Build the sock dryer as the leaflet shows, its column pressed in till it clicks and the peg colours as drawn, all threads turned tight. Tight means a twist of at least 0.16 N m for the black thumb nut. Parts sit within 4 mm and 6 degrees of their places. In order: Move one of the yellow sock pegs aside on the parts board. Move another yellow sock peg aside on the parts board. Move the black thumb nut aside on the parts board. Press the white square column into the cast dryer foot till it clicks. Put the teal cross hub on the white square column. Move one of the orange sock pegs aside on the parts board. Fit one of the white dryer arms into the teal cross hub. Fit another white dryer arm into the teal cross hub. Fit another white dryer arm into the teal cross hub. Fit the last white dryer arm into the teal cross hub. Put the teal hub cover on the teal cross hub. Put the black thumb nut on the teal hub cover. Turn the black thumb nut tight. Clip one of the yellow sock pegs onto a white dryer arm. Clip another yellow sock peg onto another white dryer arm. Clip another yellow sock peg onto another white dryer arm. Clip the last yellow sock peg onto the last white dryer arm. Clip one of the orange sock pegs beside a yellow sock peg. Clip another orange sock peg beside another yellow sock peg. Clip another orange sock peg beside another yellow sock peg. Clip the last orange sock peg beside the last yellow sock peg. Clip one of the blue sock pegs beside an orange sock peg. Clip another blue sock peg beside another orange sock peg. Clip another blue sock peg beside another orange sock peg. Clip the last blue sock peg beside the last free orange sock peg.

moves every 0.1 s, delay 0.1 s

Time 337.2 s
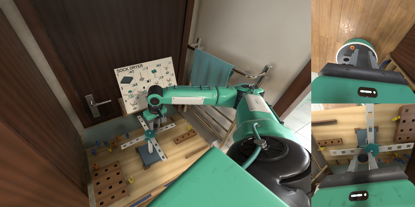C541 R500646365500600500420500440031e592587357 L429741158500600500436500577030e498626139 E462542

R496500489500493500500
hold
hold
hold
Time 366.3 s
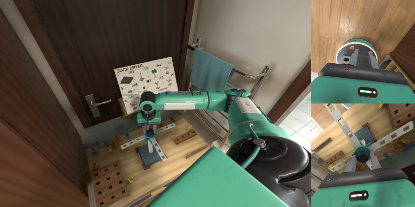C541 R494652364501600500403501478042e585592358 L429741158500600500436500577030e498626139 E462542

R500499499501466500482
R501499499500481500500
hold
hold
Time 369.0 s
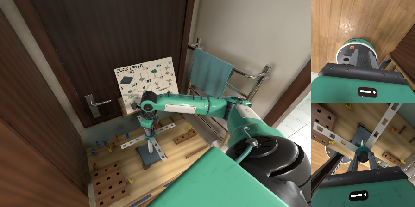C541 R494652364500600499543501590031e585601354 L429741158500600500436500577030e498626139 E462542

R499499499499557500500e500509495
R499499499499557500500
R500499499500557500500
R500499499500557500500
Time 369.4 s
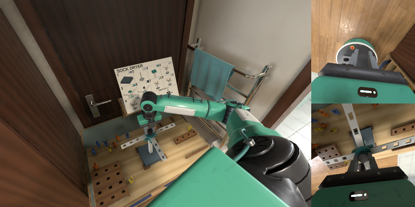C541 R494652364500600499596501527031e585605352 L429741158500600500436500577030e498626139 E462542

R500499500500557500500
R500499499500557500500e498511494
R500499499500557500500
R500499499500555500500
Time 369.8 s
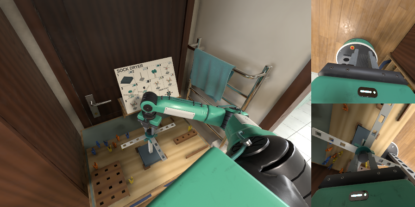C541 R494652364499600501585501447031e584611349 L429741158500600500436500577030e498626139 E462542

R500499499499546500500
R500499499499535500500
R501499499500520500500
hold
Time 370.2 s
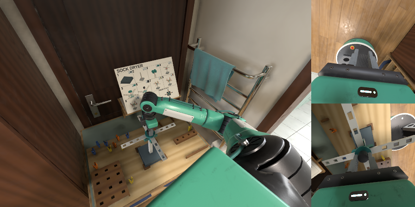C541 R494652364499600501532501405031e583616346 L429741158500600500436500577030e498626139 E462542

hold
R500499499500500499511
hold
hold
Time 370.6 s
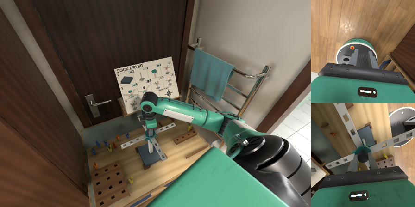C541 R494652364500600501526501403032e582617345 L429741158500600500436500577030e498626139 E462542

hold
R501499499500498500500
R500499499500487500500
R500499498500474501500
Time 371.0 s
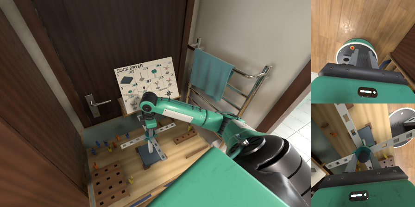C541 R494652364500600501527501404042e582617345 L429741158500600500436500577030e498626139 E462542

R500499498501459501500
R500499499501449500500
R500499499501444500500
R500498499500443500500e504482510
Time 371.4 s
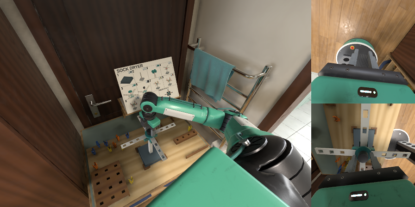C541 R494652364499600501574501432042e584613348 L429741158500600500436500577030e498626139 E462542

R500498499500443501500
R500499499500444501500
R500499499501443500500
R500499498501443500500
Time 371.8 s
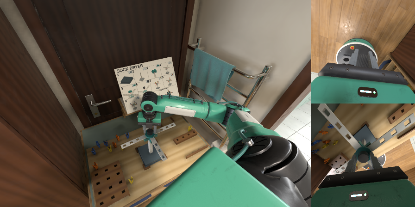C541 R494652364499600500599501510042e585606351 L429741158500600500436500577030e498626139 E462542

R500499498500443500500
R500499499500444500500
R500499499500444501500
R500498499501443501500
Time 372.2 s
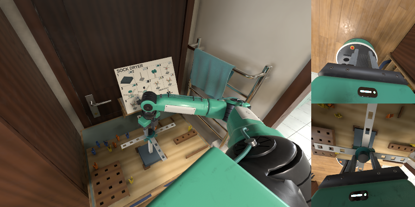C541 R494652364500600499559501581042e585602354 L429741158500600500436500577030e498626139 E462542

R500499499501443500500
R500499498501444500500
R500499498501444500500
R500498499501444500500
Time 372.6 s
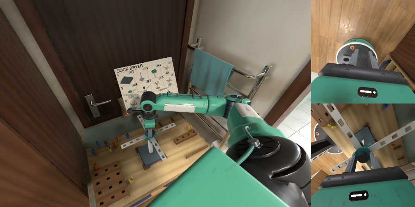C541 R494652364500600499478501598042e585598355 L429741158500600500436500577030e498626139 E462542

R500498499500443500500
R500499499500444500500e500489505
R500499499501443501500
R500499499501443501500
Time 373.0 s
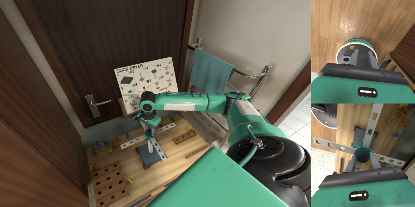C541 R494652364501600499413502549042e585595357 L429741158500600500436500577030e498626139 E462542

R501499498500444500500
R500499498500445500500
R500499499501454500500
R500499499501465500479
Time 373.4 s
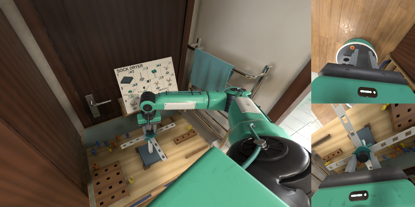C541 R494652364501600500405501469042e585591359 L429741158500600500436500577030e498626139 E462542

R500498499500481500500
hold
R500498498500499501500
hold
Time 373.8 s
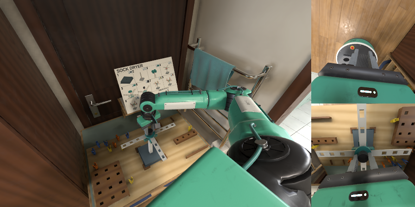C541 R494652364501600501420501440031e585590359 L429741158500600500436500577030e498626139 E462542

hold
R500498499500513500500
R500498499500528500500
R500498498500542500500
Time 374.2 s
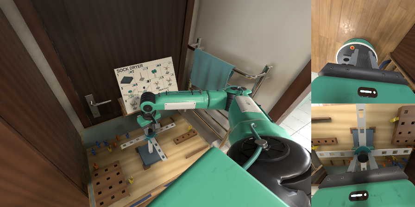C541 R494652364501600501416501445031e585591359 L429741158500600500436500577030e498626139 E462542

R500498498500551500500
R500499498499555500500
R500499498499556500500e500504498
R500499498499556500500
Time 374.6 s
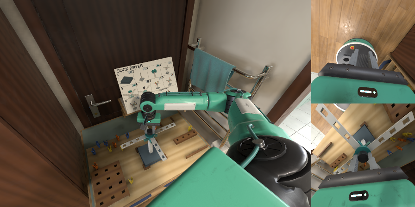C541 R494652364501600500400501503031e585594357 L429741158500600500436500577030e498626138 E462542

R500499498499557500500
R499499498499557499500
R499499498499557499500
R499499498499557500500
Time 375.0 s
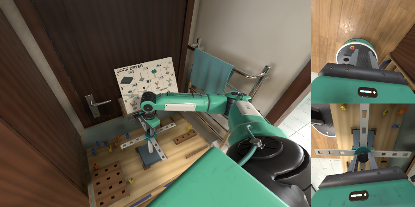C541 R494653364501600499443501582031e585596356 L429741158500600500436500577030e498626139 E462542

R499499499499557500500
R499499499499557500500
R499499499499556500500
R499499499499556500500e500507497
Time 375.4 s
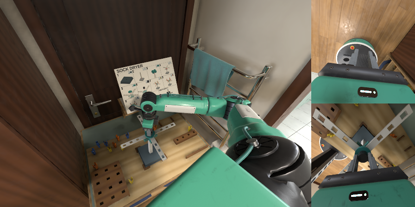C541 R494653364500600500524500597031e585600354 L429741158500600500436500577030e498626139 E462542

R499499499499557500500
R499499499499557501500
R499499499499558501500
R499499499499557501500
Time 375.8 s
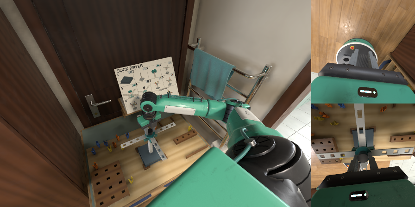C541 R494652364500600500588500547031e585604353 L429741158500600500436500577030e498626139 E462542

R500499499499557501500
R500499499500557501500
R500499499500558500500e498511494
R500499500500558500500
